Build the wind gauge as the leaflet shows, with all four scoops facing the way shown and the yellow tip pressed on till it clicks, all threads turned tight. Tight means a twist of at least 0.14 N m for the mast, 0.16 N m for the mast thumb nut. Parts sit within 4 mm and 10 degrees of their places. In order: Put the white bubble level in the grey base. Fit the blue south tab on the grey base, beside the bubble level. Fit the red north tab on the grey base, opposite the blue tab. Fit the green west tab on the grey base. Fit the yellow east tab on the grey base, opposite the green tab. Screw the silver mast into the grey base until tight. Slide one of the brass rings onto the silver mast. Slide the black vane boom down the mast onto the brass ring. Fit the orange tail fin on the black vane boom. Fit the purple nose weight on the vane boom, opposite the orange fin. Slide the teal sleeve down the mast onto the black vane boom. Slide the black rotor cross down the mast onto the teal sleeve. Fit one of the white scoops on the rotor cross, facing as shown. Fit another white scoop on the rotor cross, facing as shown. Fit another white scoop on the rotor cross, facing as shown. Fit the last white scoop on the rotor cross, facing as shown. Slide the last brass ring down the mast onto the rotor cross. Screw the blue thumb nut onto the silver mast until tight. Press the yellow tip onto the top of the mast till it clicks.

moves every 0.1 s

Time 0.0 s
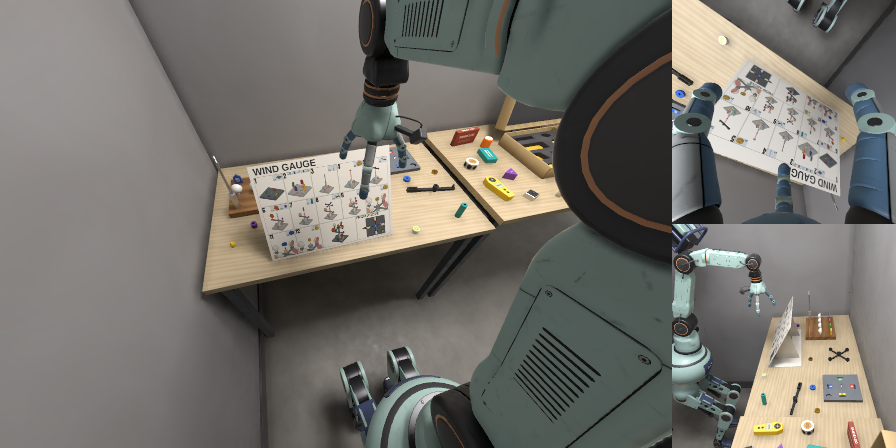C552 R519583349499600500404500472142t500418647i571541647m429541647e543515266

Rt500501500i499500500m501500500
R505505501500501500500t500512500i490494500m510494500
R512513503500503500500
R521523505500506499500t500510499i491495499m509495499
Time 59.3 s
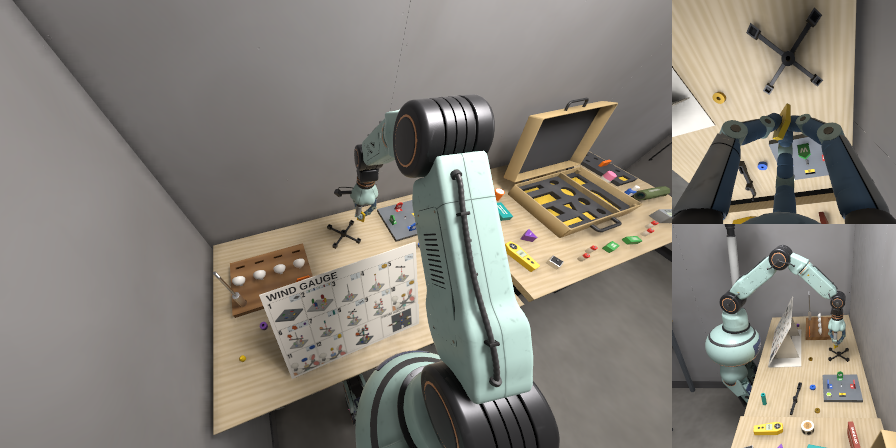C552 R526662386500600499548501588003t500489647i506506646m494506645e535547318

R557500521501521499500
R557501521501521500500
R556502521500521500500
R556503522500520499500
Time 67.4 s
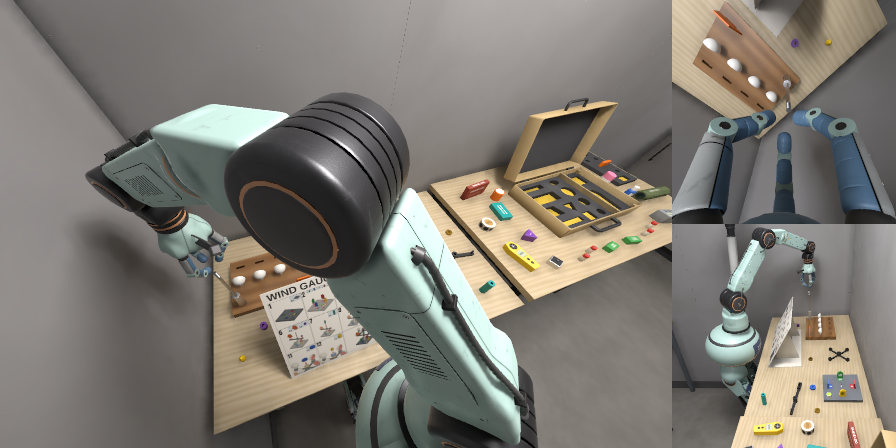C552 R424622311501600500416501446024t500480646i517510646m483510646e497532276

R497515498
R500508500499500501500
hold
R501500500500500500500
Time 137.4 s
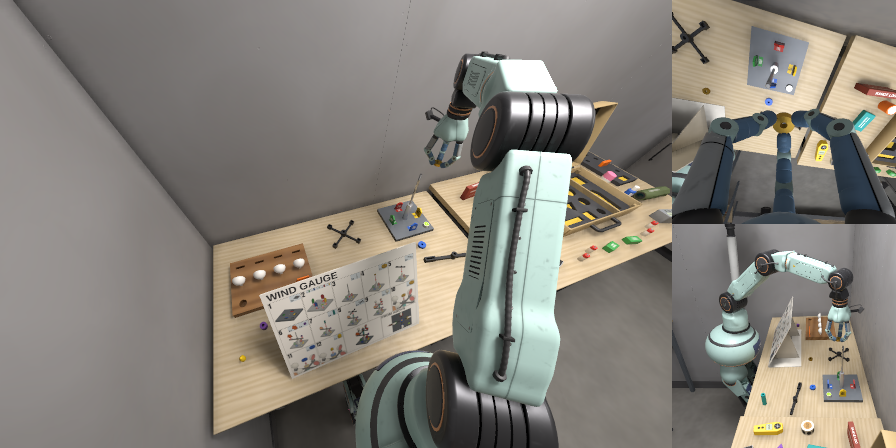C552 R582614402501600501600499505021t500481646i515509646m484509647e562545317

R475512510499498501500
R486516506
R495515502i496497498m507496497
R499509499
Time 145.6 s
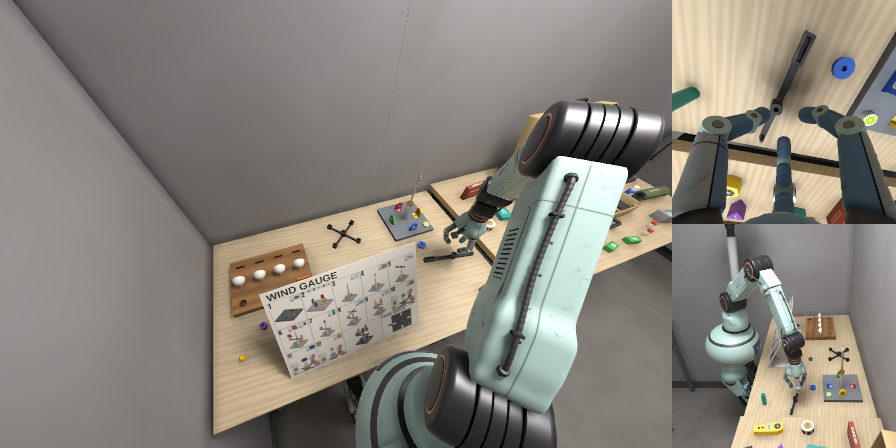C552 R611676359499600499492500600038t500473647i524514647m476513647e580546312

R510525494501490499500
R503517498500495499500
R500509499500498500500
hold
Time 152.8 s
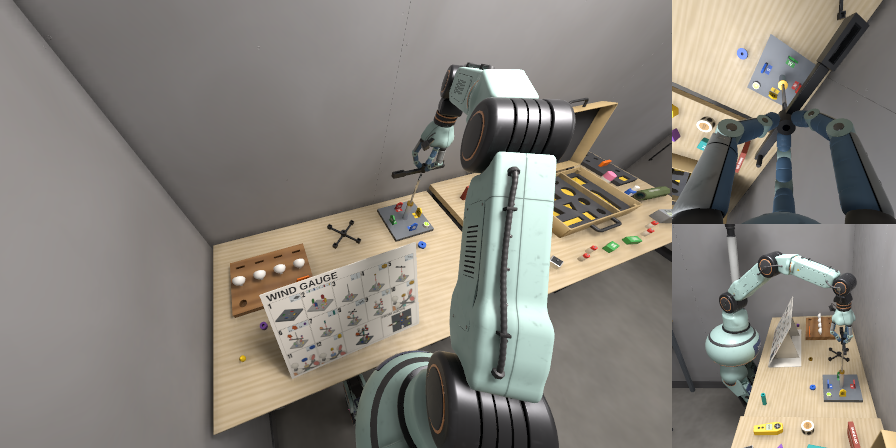C552 R575621404496600501467498594016t500486646i515509646m486508646e561548319

R500505500
R500505500
R500505500
R500505500
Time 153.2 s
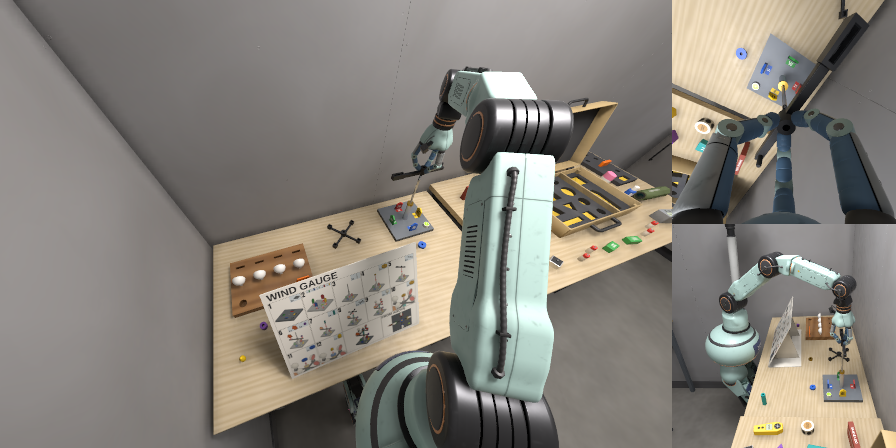C552 R575623404496600501467498594016t500486646i515509646m486508646e561548319

R500505500
R500505500
R500504500
R500504499
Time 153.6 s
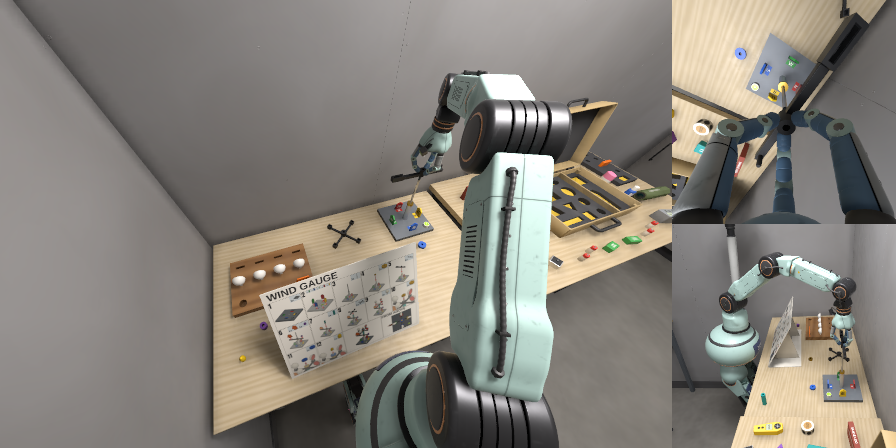C552 R575625404496600501467498594016t500486646i515509646m486508646e561548320

R500504499
hold
hold
hold
R500509500t501508497i486493493m513496494
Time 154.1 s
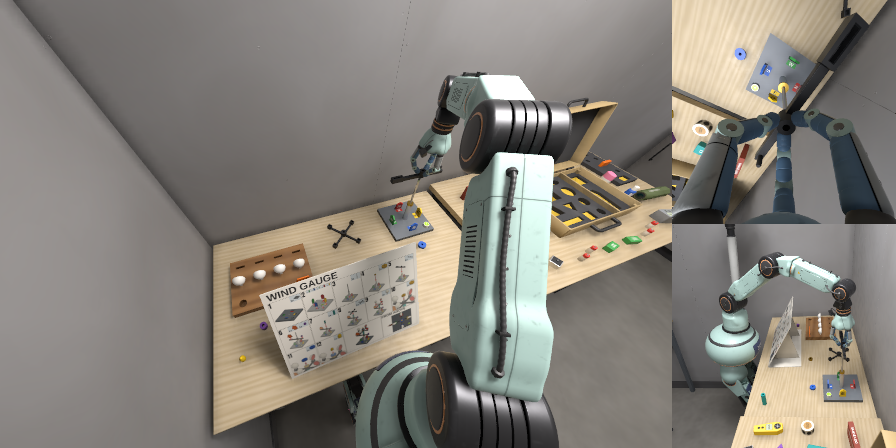C552 R575626404496600501467498594016t500486646i515509646m486508646e561548319

R500520500501500500500t501506497i488494493m511497495
R500526499507500503500t500505498i489495494m510498496
R500526498513500505500t500504498i490495495m509498496
R501524496517500506500t500503499i491496496m508499497
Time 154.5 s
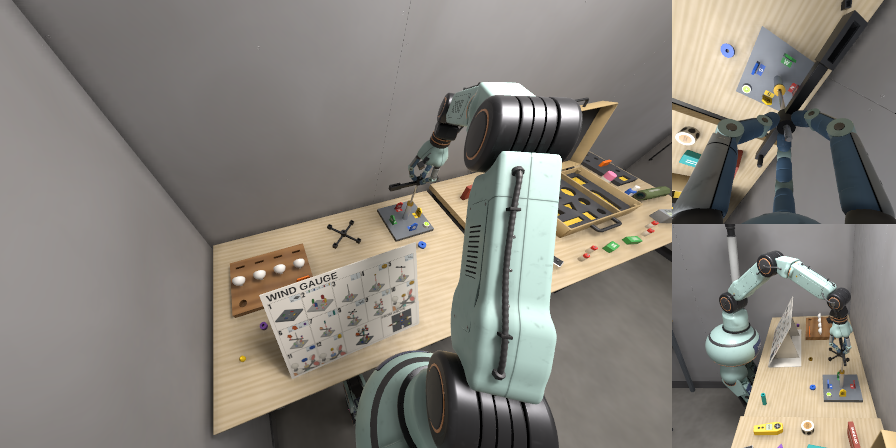C552 R575636404492599511467487594017t500486646i516509646m486509646e562546317

R500523496519500507500
R500521496518500507500m507498497
R501520497516500506500t500502499i492496496
R501518497513500504500
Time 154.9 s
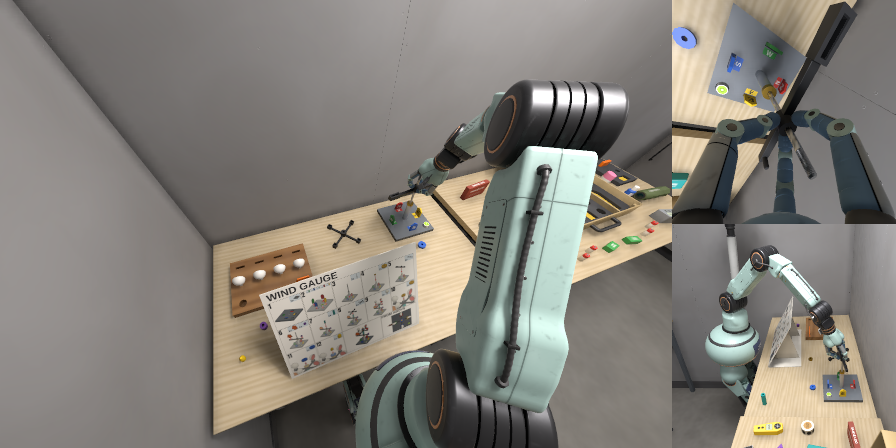C552 R575644403484593534469463588018t500486646i516510646m485511647e564540312

R501517497511500504500
R500516498510500503500i492497497m507495497
R500518498508500503500
R501522499
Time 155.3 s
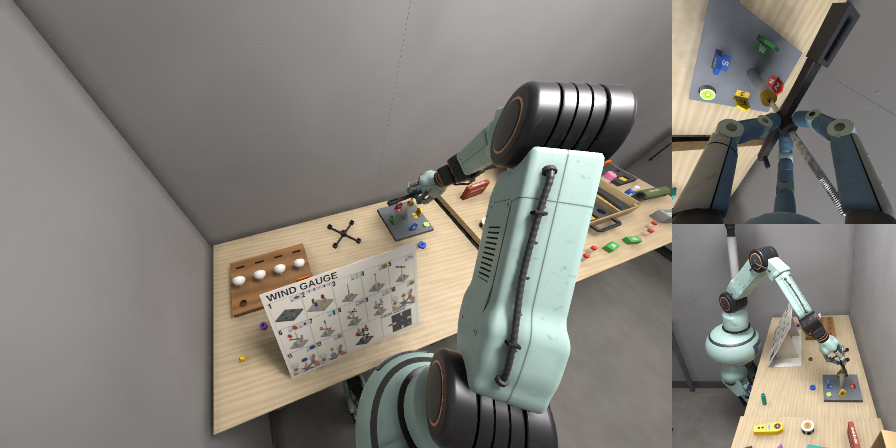C552 R576653403480584550472446580019t500487646i516511647m484512648e567541312

R500524499
R500519500
R500512500
R500506499i493495496m508494496
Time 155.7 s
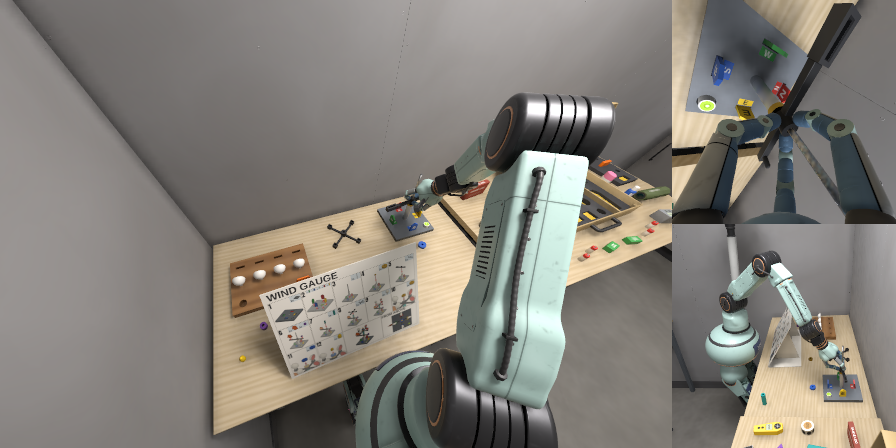C552 R576661403479584550472446579019t500487645i516511647m484512648e568545316

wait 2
R500500500
hold
Rm508493496
R500500500500500500500i492496497
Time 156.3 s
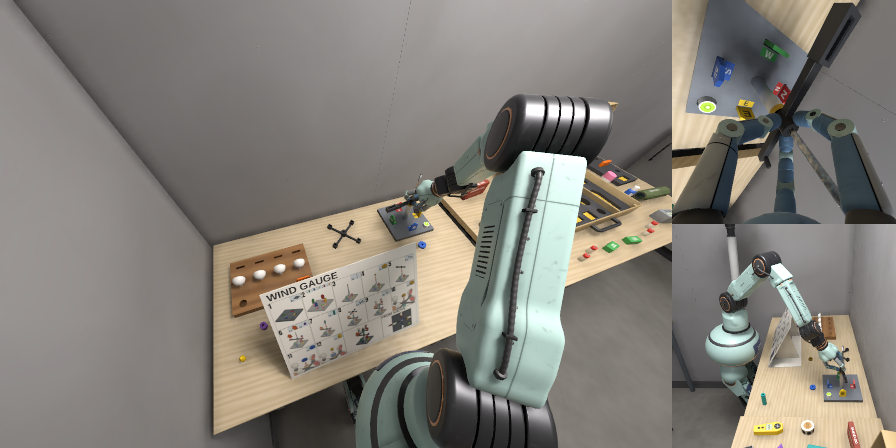C552 R576661403479584550472446579019t500488645i516511647m485512648e568546316

hold
hold
hold
Ri493496497m507494496
Ri497498499m503497499
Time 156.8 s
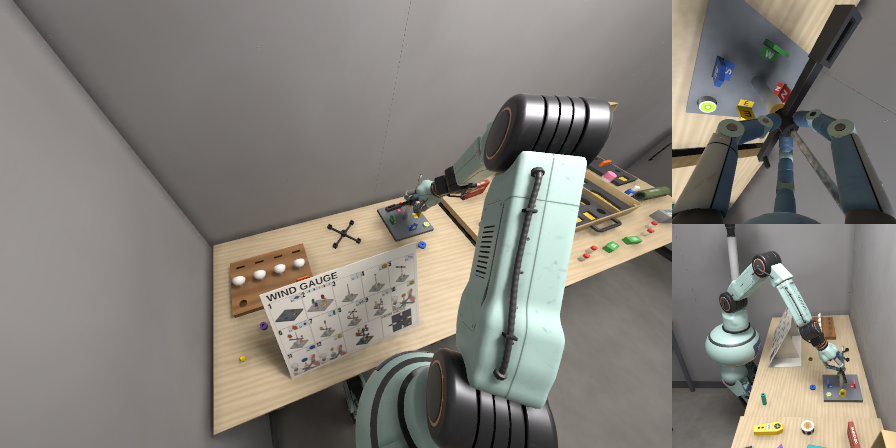C552 R576661403480584550472446579019t500488645i516512647m484512648e568545316

Rt500499500i501500500m499500500
Rt500497500i502501500m498501500
Rt500495500i504502499m496502499
Rt500490501i507503499m493503499
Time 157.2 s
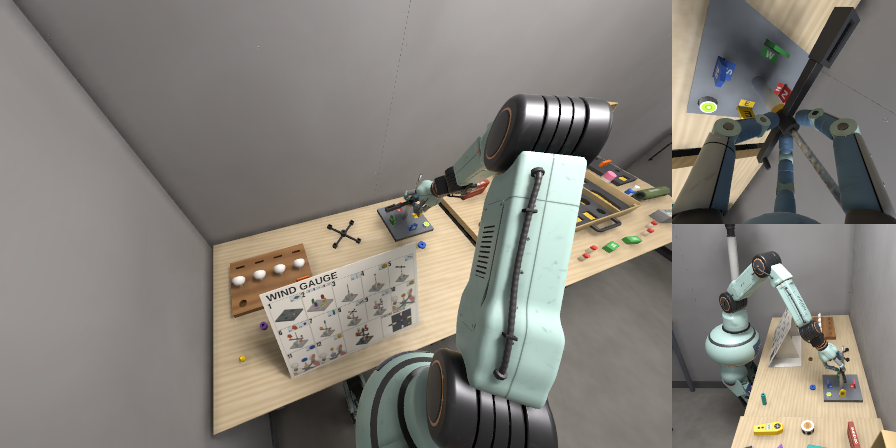C552 R576661403479584550472446579024t500485645i519513647m482513648e568546316

Rt500491501i506502499m495501499
Rt500493501i502499500m497499500
Ri499498500
hold
R500499499
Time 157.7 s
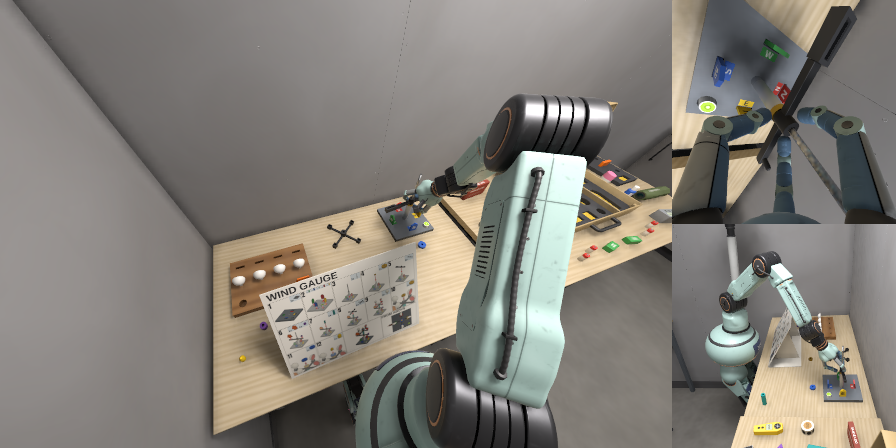C552 R576661403479584550472446579036t500475647i522513646m477513647e568546316

R501492495
R504484490
R506478487
R506474485
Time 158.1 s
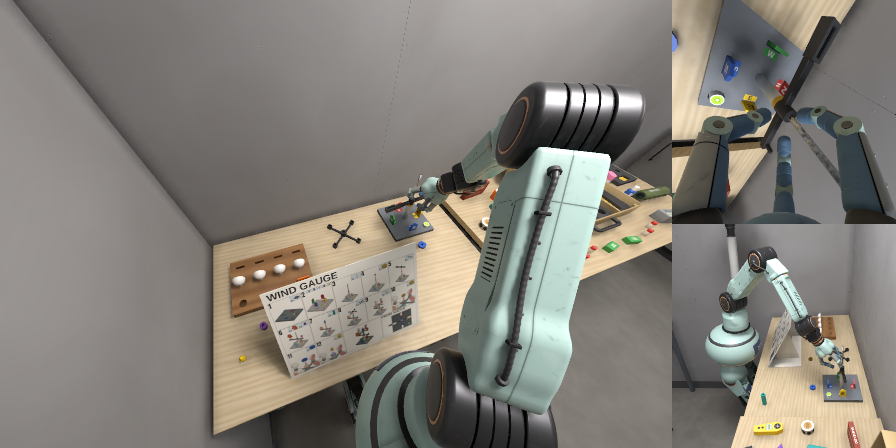C552 R577655399479584550472445579035t500475647i522513646m477513647e568540311

R504474485501499500500
R501476486501497499500
R488479482501493497500
R474480477500489496500
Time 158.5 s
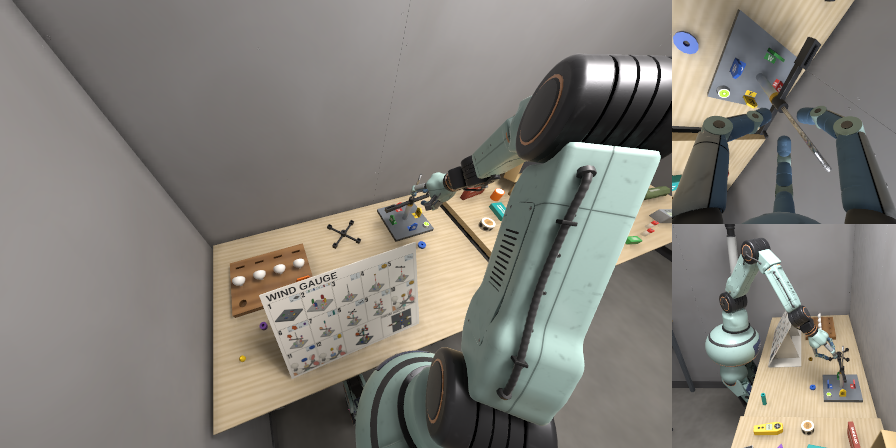C552 R575643390478583550465445576035t500475647i522513646m477513647e565532303

R461485473499484495500
R453491470499479493500
R449496470498475492500
R448498470498473491500
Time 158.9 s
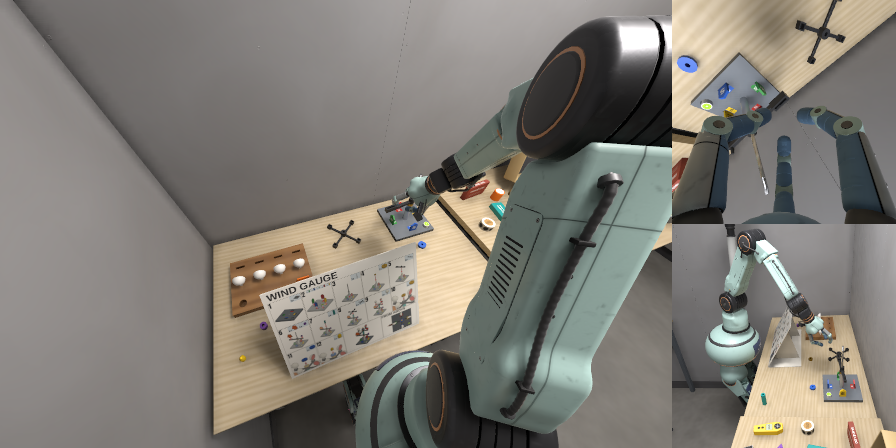C552 R554640377473587541437452561035t500475647i522513646m477513647e557524294

R449501470499470491500
R448503470499466491500
R449504470499464490500
R450505471500461490500
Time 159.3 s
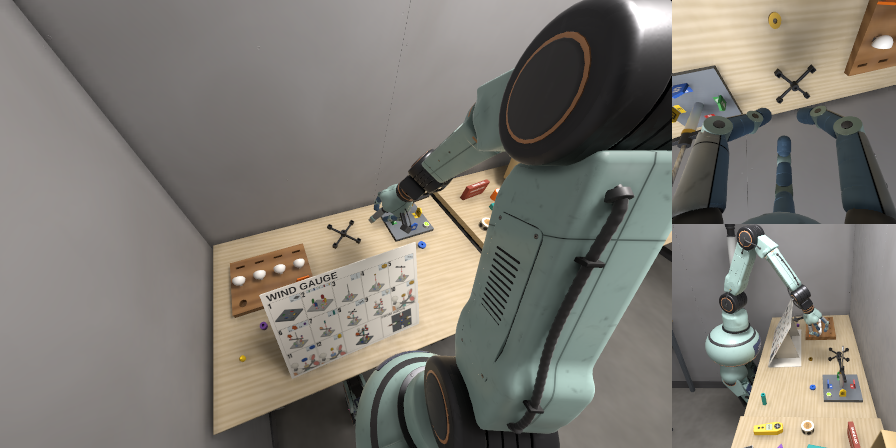C552 R531641363470592526409465520035t500475647i522513646m477513647e548521289

R452506472500459490500
R455507474500458490500
R459508476501458490500
R462509478501458490500
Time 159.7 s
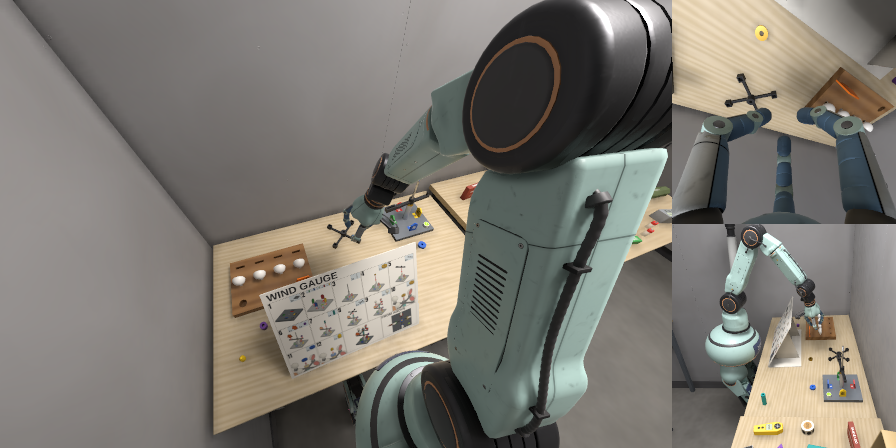C552 R512645351475596509411480459035t500475647i522513646m477513647e541521288

R465509479501458490500
R466510479501458490500
R466511480502458491500
R466512480502458491500
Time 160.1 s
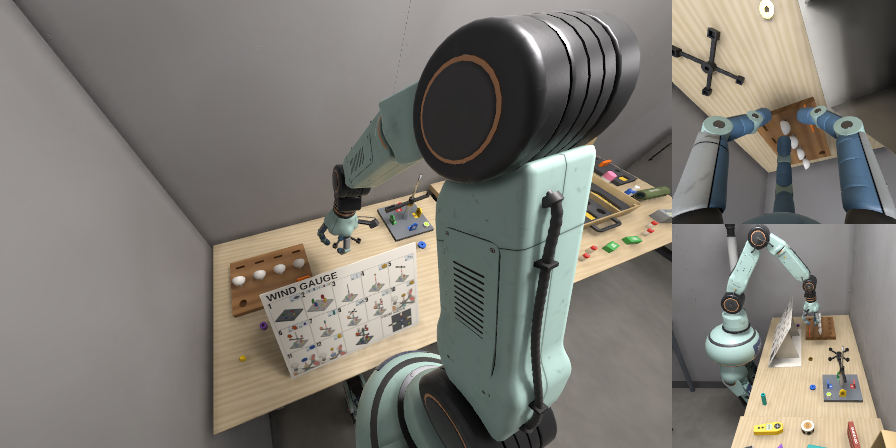C552 R498650342488599499452493413035t500475647i522513646m477513647e531523289

R464513478503457492500
R461514477503457493500
R458519475502460495500
R457524475502466497500
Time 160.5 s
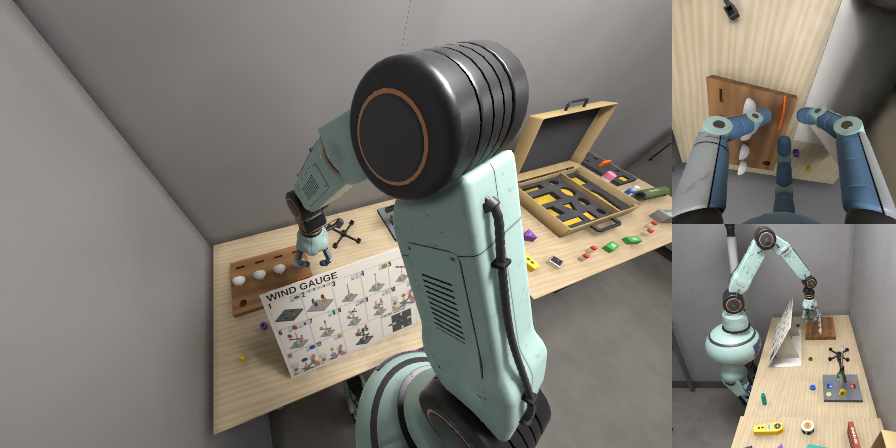C552 R481657331499600499512499401035t500475647i522513646m477513647e519527290

R466527480501475499500
R477528486500484500500
R489524492500492501500
R497517497
